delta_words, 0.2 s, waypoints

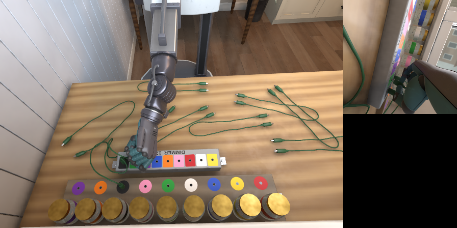R -152 524 191, -80 46 -39, 44 0 -90, 0, tips 18 37 103, 19 59 104, 7 32 70, -8 28 64, -17 31 56. Base. Camera 582, -4 83 56, 100 5 0

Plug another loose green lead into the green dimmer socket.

R right 5 down 3 away 3t500506496i502491495m500500500r500500499l501500500 B500500500
